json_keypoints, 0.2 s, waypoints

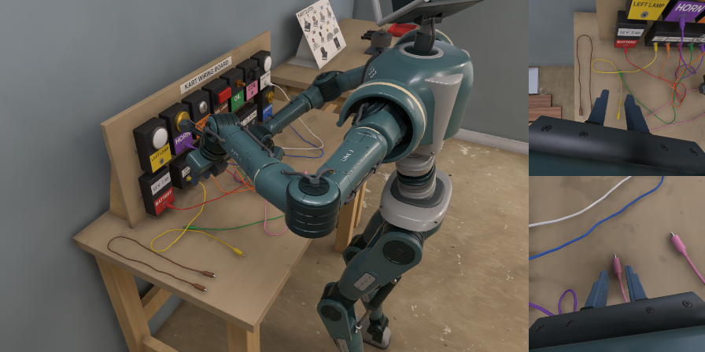R 461 -66 37, 4 -52 -86, -100 -6 -1, 28. L 436 372 274, 48 -13 -87, -24 -97 1, 28. Base. Camera -104 1018 882, 39 -71 -59, -88 -48 -1
{"right": {"points": [455.8, -4.1, 140.0, 484.9, -64.6, 37.7, 436.7, -67.7, 37.2]}, "left": {"points": [379.4, 387.0, 378.7, 430.6, 348.7, 274.3, 442.2, 395.1, 274.0]}, "base": [0.0, 0.0, 0.000]}

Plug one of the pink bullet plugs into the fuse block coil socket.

{"right": {"points": [457.0, -14.3, 125.9, 485.8, -75.7, 24.0, 437.6, -78.7, 23.6]}, "base": [0.1, 0.0, 0.000]}
